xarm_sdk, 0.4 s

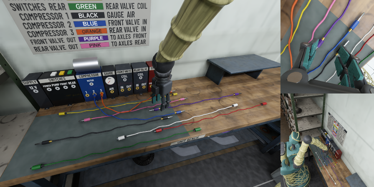R 576 -139 81, 5 -7 -100, -85 -52 -1, 54. Head -4 39. Camera 136 -5 499, 78 -5 -62, -7 -100 0
arm.set_servo_cartesian([576.2, -139.0, 80.8, -179.6, -4.7, -58.7])
arm.set_gripper_position(406)
head.move(-3.8, 38.6)

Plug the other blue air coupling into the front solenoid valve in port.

arm.set_servo_cartesian([563.1, -211.8, 65.6, -179.9, -5.0, -75.0])
